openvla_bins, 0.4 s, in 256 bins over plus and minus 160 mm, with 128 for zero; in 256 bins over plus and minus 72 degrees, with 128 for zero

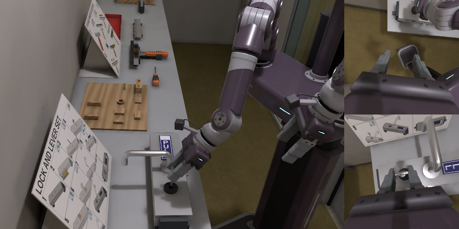R 2 165 1060, -64 67 38, -9 -56 83, 35. L 276 78 880, -41 67 62, 5 -67 74, 60. Base. Camera 879, 8 -82 -56

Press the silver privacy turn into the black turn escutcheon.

128 127 130 128 128 128 1 128 128 128 128 128 128 162 128 128 128
